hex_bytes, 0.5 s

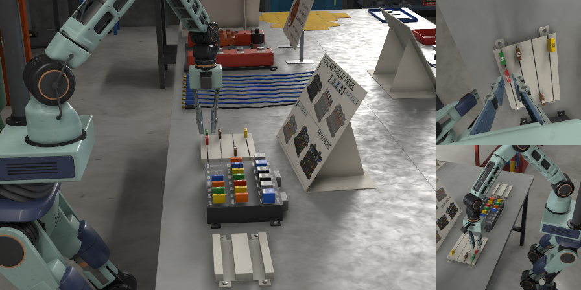R -50 682 1956, -1 100 -1, 100 1 4, 23. Base. Camera 1558, -1 36 93, 100 3 0

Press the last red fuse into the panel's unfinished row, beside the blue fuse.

80880395A8057FE81AFFF800800800
